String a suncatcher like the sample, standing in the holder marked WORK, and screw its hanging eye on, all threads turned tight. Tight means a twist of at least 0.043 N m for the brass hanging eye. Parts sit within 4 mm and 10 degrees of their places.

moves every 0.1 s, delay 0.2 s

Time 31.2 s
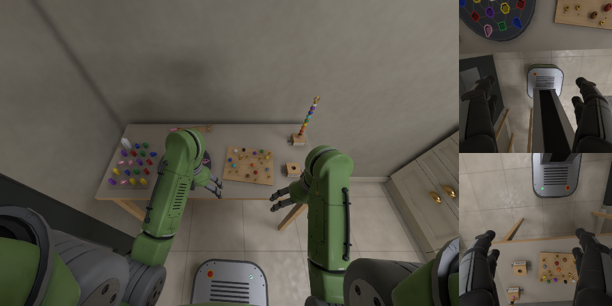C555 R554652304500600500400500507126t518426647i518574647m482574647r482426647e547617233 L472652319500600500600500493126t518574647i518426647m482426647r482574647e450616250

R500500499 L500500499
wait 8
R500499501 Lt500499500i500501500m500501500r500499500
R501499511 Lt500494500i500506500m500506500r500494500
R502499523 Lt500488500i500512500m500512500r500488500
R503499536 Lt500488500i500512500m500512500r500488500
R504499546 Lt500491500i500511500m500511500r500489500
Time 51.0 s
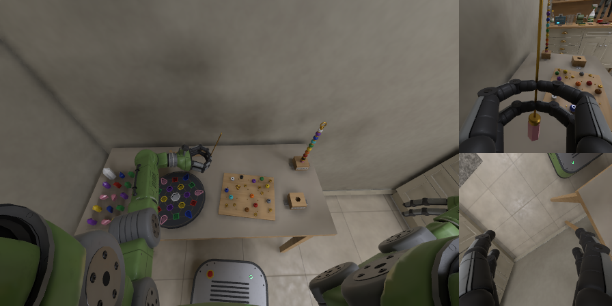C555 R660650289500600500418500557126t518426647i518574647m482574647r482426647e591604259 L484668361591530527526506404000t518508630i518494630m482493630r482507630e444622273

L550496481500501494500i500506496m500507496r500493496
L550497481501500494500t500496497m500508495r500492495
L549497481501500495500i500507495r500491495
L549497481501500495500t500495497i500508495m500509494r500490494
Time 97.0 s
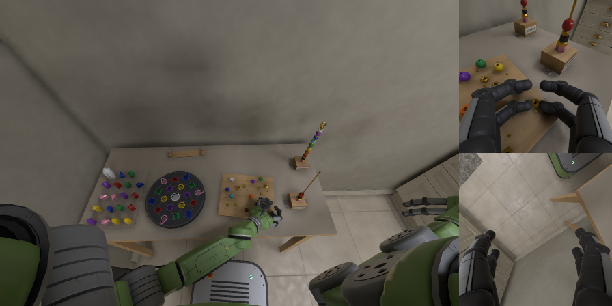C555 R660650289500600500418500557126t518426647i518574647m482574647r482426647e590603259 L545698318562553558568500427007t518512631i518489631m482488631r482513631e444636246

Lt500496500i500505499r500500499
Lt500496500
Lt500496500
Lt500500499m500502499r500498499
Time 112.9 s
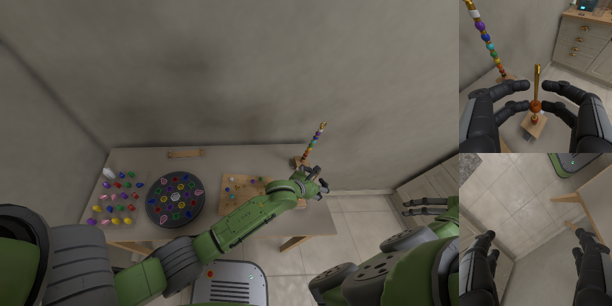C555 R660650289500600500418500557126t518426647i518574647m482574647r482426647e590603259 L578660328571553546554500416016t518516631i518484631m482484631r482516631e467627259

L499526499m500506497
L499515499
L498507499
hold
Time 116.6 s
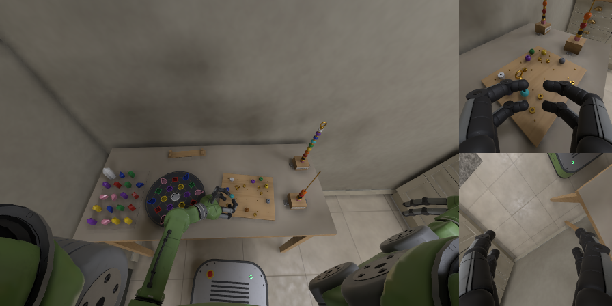C555 R660650289500600500418500557126t518426647i518574647m482574647r482426647e590603259 L500687323570553549557500418020t518518631i518482631m482482631r482518631e445632220

L498508501
L497517503
L497521502
L497520501
L498516500
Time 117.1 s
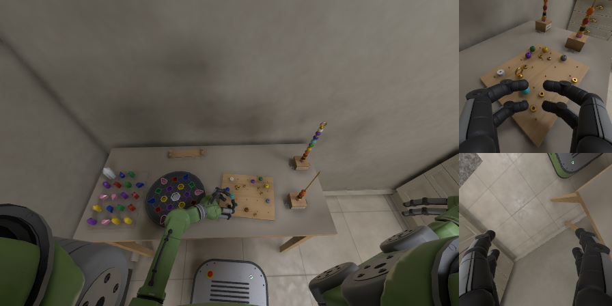C555 R660650289500600500418500557126t518426647i518574647m482574647r482426647e590603260 L499692324570553549557500418020t518518631i518482631m482482631r482518631e445634222

L499510500
hold
L499501499
Lt500497500i500503500m500503500r500497500
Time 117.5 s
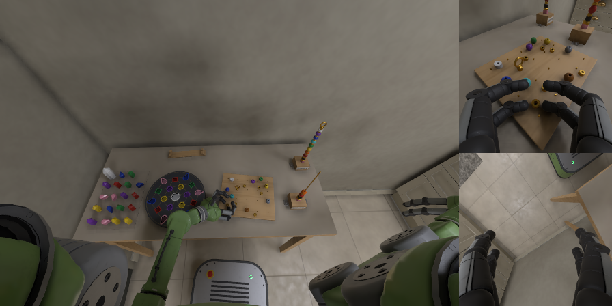C555 R660650289500600500418500557126t518426647i518574647m482574647r482426647e590603260 L499698325570553549557500418020t518518631i518482631m482482631r482518631e446635224

Lt500495500i500506500m500505500r500495500
Lm500505500r500495500
L499500499t500496500i500506500m500505500r500495500
Lt500497500i500506500m500505500r500495500
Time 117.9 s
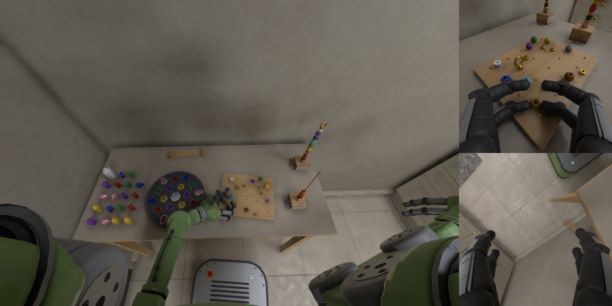C555 R660650289500600500418500557126t518426647i518574647m482574647r482426647e590603260 L499698325569553549557500418013t518514631i518485631m482485631r482516631e446635224

Lt500497500i500506500m500505500r500495500
Lt500496500i500506500m500503500r500499500
Lt500496499i500505499m500501499
Lt500496500
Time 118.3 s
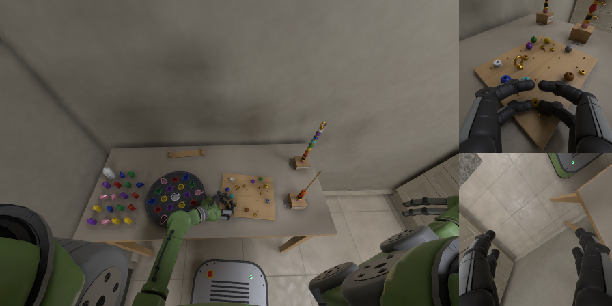C555 R660650289500600500418500557126t518426647i518574647m482574647r482426647e590603260 L499698325569553549557500418002t518510631i518493631m482488632r482512632e446635224

Lt500496500
Lt500500499m500503498r500497498
Li500503498m500504498
hold
hold
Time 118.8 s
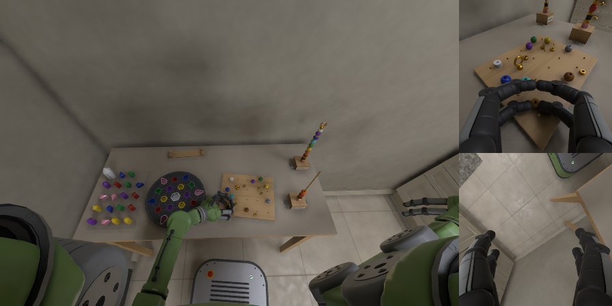C555 R660650289500600500418500557126t518426647i518574647m482574647r482426647e590603260 L499698325569553549557500418000t518507632i518494631m482488631r482512631e446635224

Lt500499499
L499499499
L499492499
L500482500
L503471500
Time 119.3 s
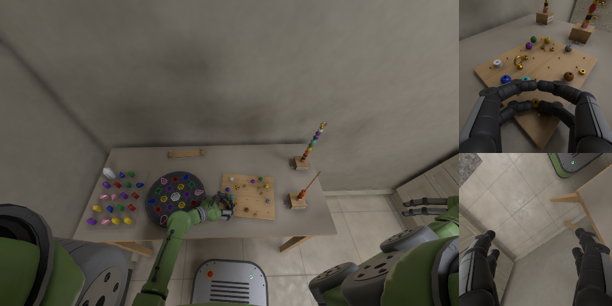C555 R660650289500600500418500557126t518426647i518574647m482574647r482426647e590603260 L499697324569553549557500418000t518509630i518495630m482488631r482513631e446635223

L508463500
L517460500
L527460501
L533462501
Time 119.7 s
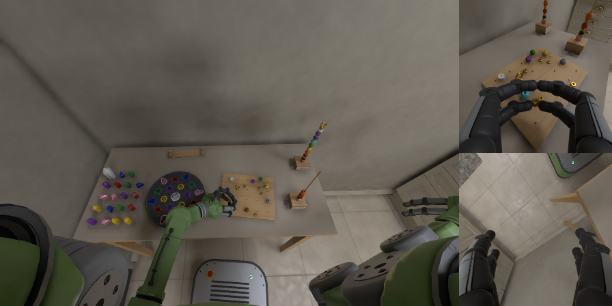C555 R660650289500600500418500557126t518426647i518574647m482574647r482426647e590603260 L502685325569553549558500418000t518509630i518495630m482488631r482513631e444632221

L536464501
L537465501500501499500
L538465500
L538465500500501500500
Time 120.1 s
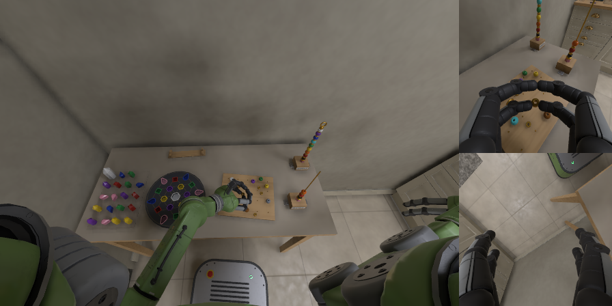C555 R660650289500600500418500557126t518426647i518574647m482574647r482426647e590603260 L519667325569553548557500418000t518509630i518495630m482488631r482513631e438627228

L537465501
L536465501
L537465500500501499500
L537465500
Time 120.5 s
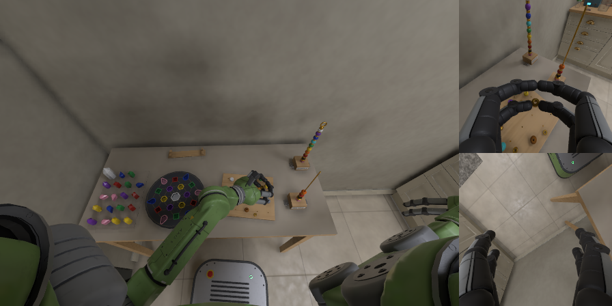C555 R660650289500600500418500557126t518426647i518574647m482574647r482426647e590603260 L536652325570553548557500418000t518509630i518495630m482488631r482513631e440625238

L537465500500501500500
L537465500
L537465500
L535466500
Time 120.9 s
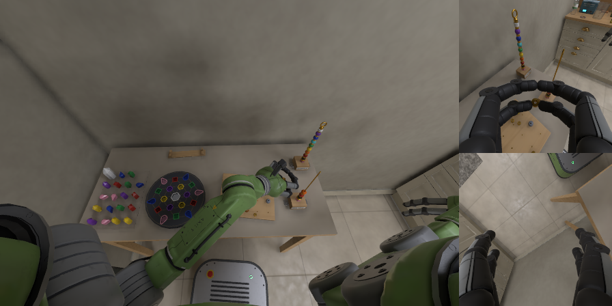C555 R660650289500600500418500557126t518426647i518574647m482574647r482426647e590603259 L550638326570553547556500417000t518509630i518495630m482488631r482513631e447623247

L534470501500501500500
L529481502
L522493503
L513503503
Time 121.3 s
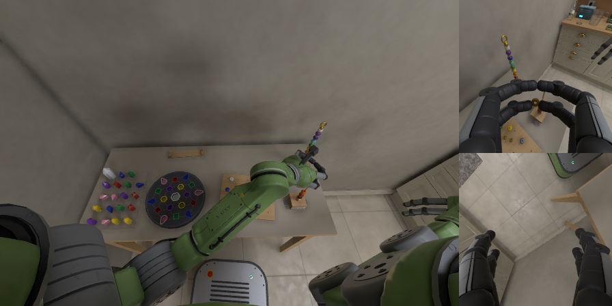C555 R660650289500600500418500557126t518426647i518574647m482574647r482426647e590603259 L566625326570553547555500417000t518509630i518495630m482488631r482513631e460619256

L506507502
L502505500
hold
hold
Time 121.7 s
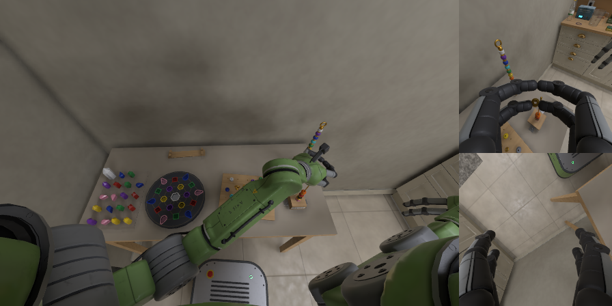C555 R660650289500600500418500557126t518426647i518574647m482574647r482426647e590603259 L572627328571553547555500417000t518509630i518495630m482488631r482513631e466618259

hold
L504499499
L509499498500501499500
L509500498
L507501499
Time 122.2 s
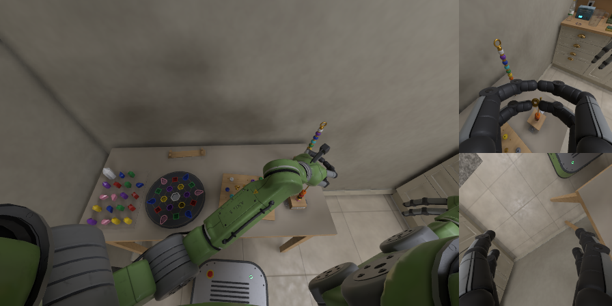C555 R660650289500600500418500557126t518426647i518574647m482574647r482426647e590603259 L573627328571553547555500416000t518509630i518495630m482488631r482513631e466618259

L504502499
L502503498
L500504499
L499506499
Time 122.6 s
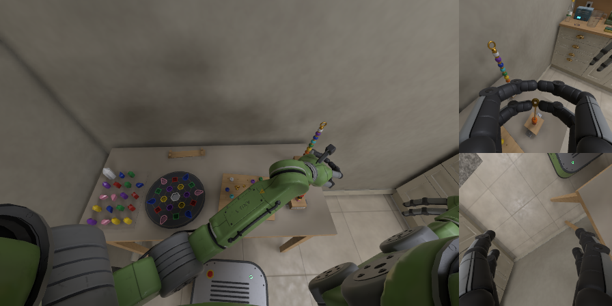C555 R660650289500600500418500557126t518426647i518574647m482574647r482426647e590603259 L577628327571553546554500416000t518509630i518495630m482488631r482513631e469618260

L498509499
L498512499
L498519499
L499526499
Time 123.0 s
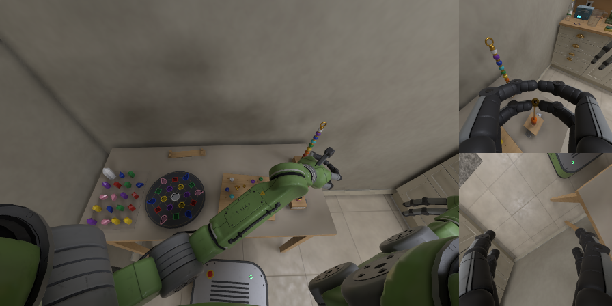C555 R660650289500600500418500557126t518426647i518574647m482574647r482426647e590603259 L577632327571553546554500416000t518509630i518495630m482488631r482513631e468619260

L499534499
L499540499
L499545499
L499545499
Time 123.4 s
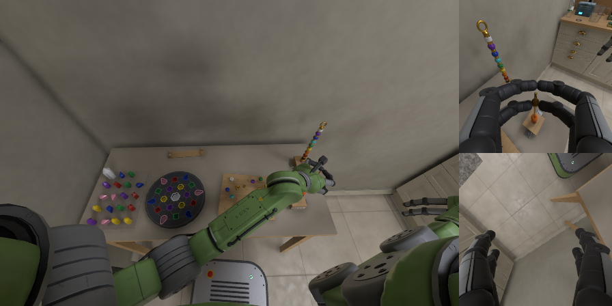C555 R660650289500600500418500557126t518426647i518574647m482574647r482426647e590603259 L577645327571553546554500416000t518509630i518495630m482488631r482513631e466624259

L498540499
L498533499
L499522499
L499513499
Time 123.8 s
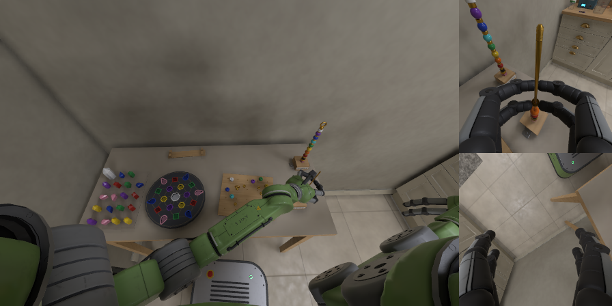C555 R660650289500600500418500557126t518426647i518574647m482574647r482426647e590603259 L577661327571553546554500416000t518509630i518495630m482488631r482513631e466627258

L498506499
L499501499
hold
hold
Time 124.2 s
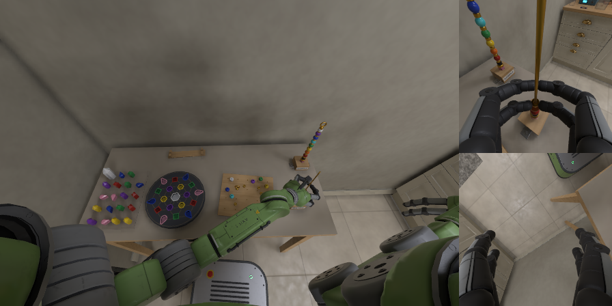C555 R660650289500600500418500557126t518426647i518574647m482574647r482426647e590603259 L577669327571553546554500416000t518509630i518495630m482488631r482513631e466629259

hold
Lt500502500i500497500m500500499r500500499
Lt500509502i500489501m500495500r500505500
Lt500512501i500484501m500491500r500508500
Lt500511501i500486500m500491500r500508500
hold
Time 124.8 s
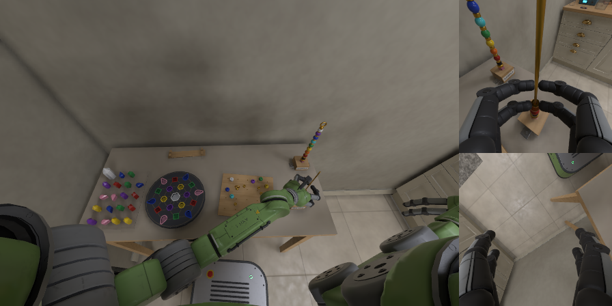C555 R660650289500600500418500557126t518426647i518574647m482574647r482426647e590603259 L577668327571553546554500416013t518516632i518487631m482484631r482516631e466629259

hold
Lt500500499
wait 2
L497499498
L491498494
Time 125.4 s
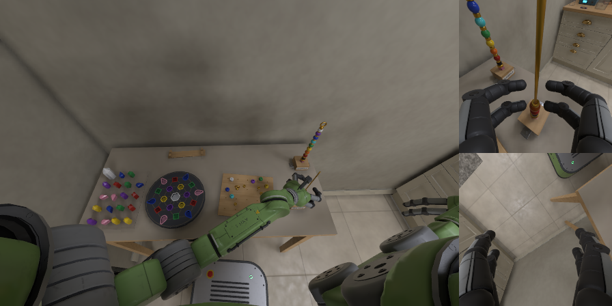C555 R660650289500600500418500557126t518426647i518574647m482574647r482426647e590603259 L577668327571553546554500416027t518521631i518479630m482478631r482521631e466629259

L484497490
L477496488500499500500
L473498490500497500500
L471504503501492500500
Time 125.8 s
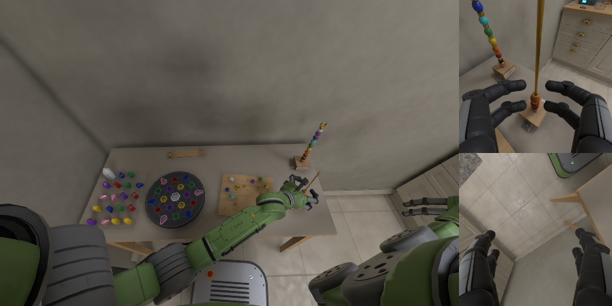C555 R660650289500600500418500557126t518426647i518574647m482574647r482426647e590603259 L572668325571553546554500416027t518521630i518479630m482478631r482521631e462629256

L470512519501487500500
L471516529500484500500
L472517532500483500500
L473517533500483500500
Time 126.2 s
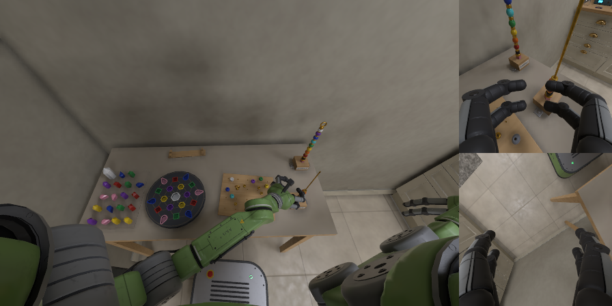C555 R660650289500600500418500557126t518426647i518574647m482574647r482426647e590603260 L558672331562553558568500427027t518521630i518479630m482478631r482521631e455631253

L473518531500484500500
L477519526501486500500
L483520518501489500500
L490519510500494500500
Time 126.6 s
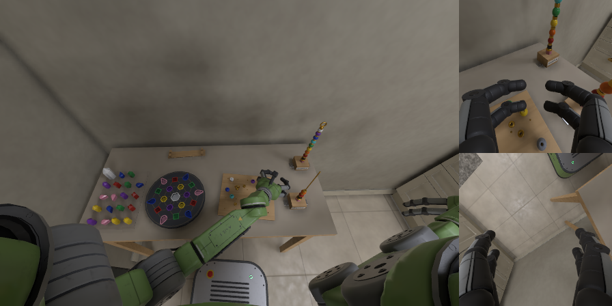C555 R660650289500600500418500557126t518426647i518574647m482574647r482426647e590603259 L547680345548553570583500444027t518521630i518479630m482478631r482521631e457634254

L496516503
L499509500
hold
hold
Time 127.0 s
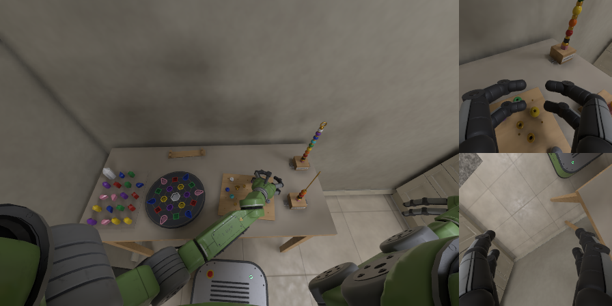C555 R660650289500600500418500557126t518426647i518574647m482574647r482426647e590603259 L545687348544553573586500448027t518521630i518479630m482478631r482521631e458636256

hold
L499508499
L500517500
L500520501
L500518500
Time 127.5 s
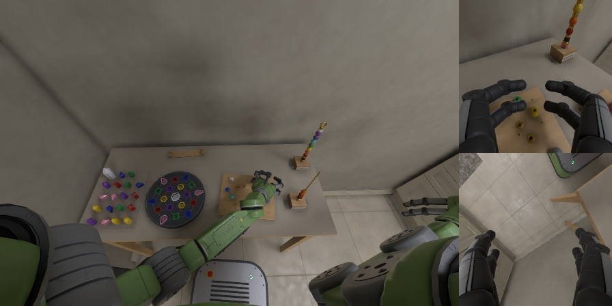C555 R660650289500600500418500557126t518426647i518574647m482574647r482426647e590603259 L545688348544553573586500448027t518521630i518479630m482478631r482521631e458636256

L499515499
L499509499
hold
L499500499
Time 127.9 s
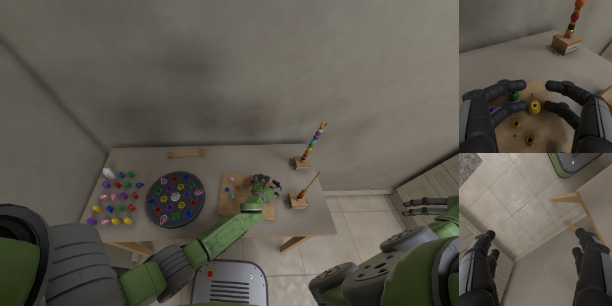C555 R660650289500600500418500557126t518426647i518574647m482574647r482426647e590603259 L545697348544553573586500448027t518521630i518479630m482478631r482521631e460638257

hold
Lt500495500i500505500m500505500r500495500
hold
Lt500495500m500505500r500495500
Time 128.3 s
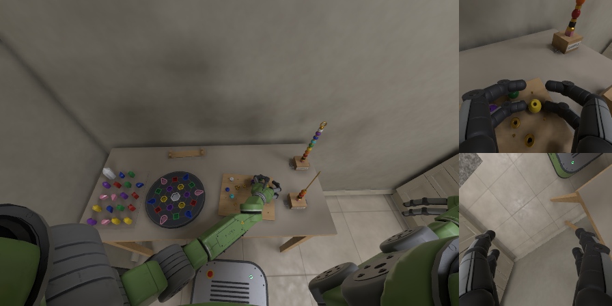C555 R660650289500600500418500557126t518426647i518574647m482574647r482426647e590603259 L545698348544553573586500448027t518521630i518479630m482478631r482521631e460638257

Lt500500499i500502499m500502499r500498499
Lt500499499i500504498m500504498r500496498
Lt500497498i500507497m500507496r500493496
Lt500496498i500506497r500493496
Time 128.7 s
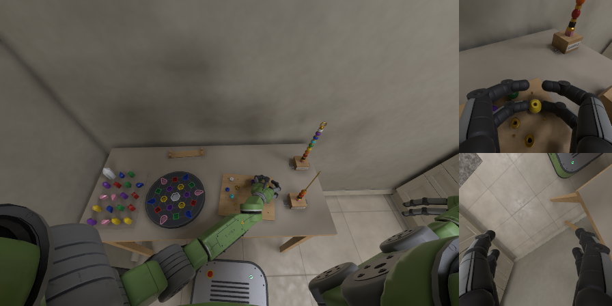C555 R660650289500600500418500557126t518426647i518574647m482574647r482426647e590603259 L545698348544553573586500448017t518517630i518484630m482483630r482517631e460638257

Lt500496499i500506498m500508497r500492497
Li500503499r500493497
Lt500503502i500495503m500500501r500500501
Lt500503502m500500501r500500501
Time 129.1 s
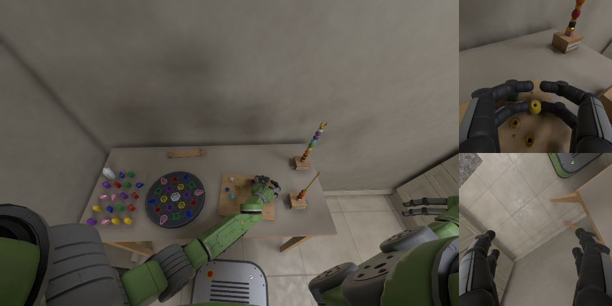C555 R660650289500600500418500557126t518426647i518574647m482574647r482426647e590603259 L545698348544553573586500448006t518512628i518491627m482484630r482516630e460638257

Lt500503502i500494503m500500501r500500501
Lm500501501
Lm500502500
L499496499r500498500
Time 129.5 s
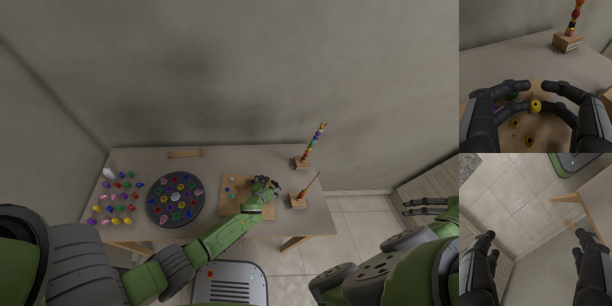C555 R660650289500600500418500557126t518426647i518574647m482574647r482426647e590603259 L545698348544553573586500448014t518515630i518485630m482483631r482517631e460638257

L499488499
L500477499m500502499
L500467497500499500500r500498499
L504460494500501500500m500503499
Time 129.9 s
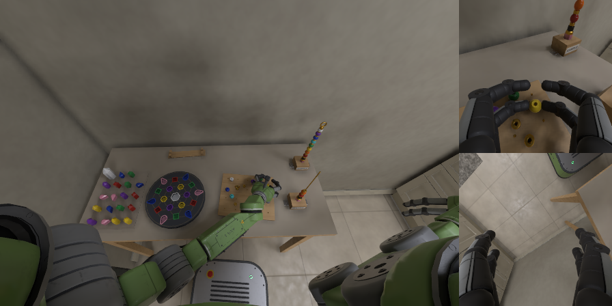C555 R660650289500600500418500557126t518426647i518574647m482574647r482426647e590603259 L545693348544553573586500448015t518516631i518485630m482483631r482517632e459637256

L509455490500506500500r500497499
L512453486500508500500
L515454484500509500500m500503498r500497498
L516455483501509500500
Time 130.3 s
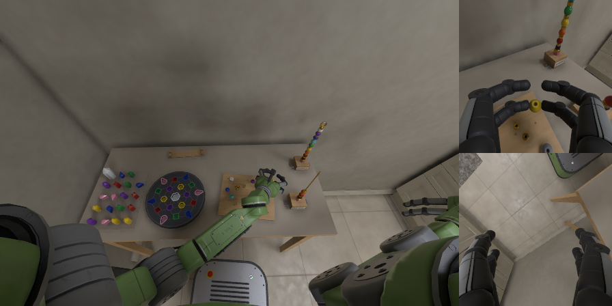C555 R660650289500600500418500557126t518426647i518574647m482574647r482426647e590603259 L549674344549553569582500443015t518516631i518485630m482484631r482517632e457633254

L516455482501510500500
L516455481500510500500r500497498
L516455482499509500500
L517455482500509500500
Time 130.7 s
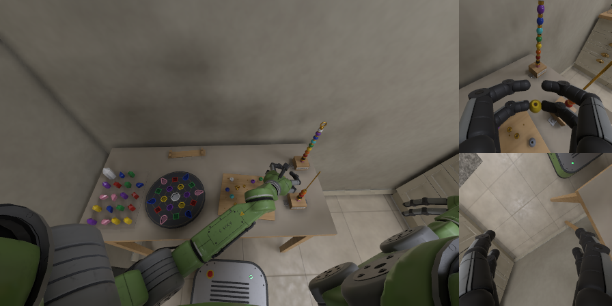C555 R660650289500600500418500557126t518426647i518574647m482574647r482426647e590603259 L557655336558553562573501432015t518516631i518485630m482484631r482516631e456628253

L516456482500509500500
L516456482500509499500r500496498
L516457483500509500500
L515464486500509500500m500504498
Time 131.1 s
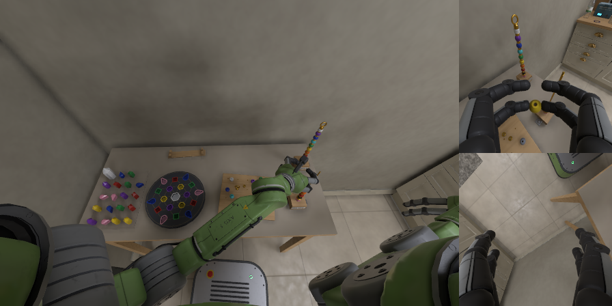C555 R660650289500600500418500557126t518426647i518574647m482574647r482426647e590603259 L564635328566553554563500423015t518516631i518485630m482484631r482516631e460623255

L516477491499507500500
L514491497499504500500
L508502500
L503506501r500496499
